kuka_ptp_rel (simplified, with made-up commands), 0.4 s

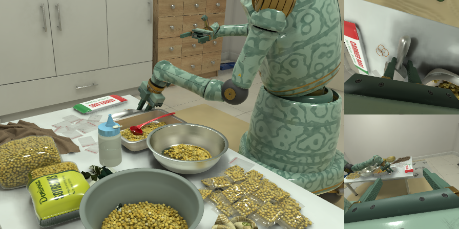R joints -8 45 35 95 -63 87 -123, 470 -428 243, 59 80 -7, 81 -59 2, 110. L joints 41 0 -26 89 154 87 -131, 632 77 23, 43 -12 -90, -66 64 -40, 29. Torso joints 20. Camera 393 1298 559, 9 -91 -40, -99 -11 3

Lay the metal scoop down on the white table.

L: PTP_REL {A1 -0.16, A2 -0.06, A3 -0.37, A4 0.64, A5 -0.50, A6 0.67, A7 0.12}
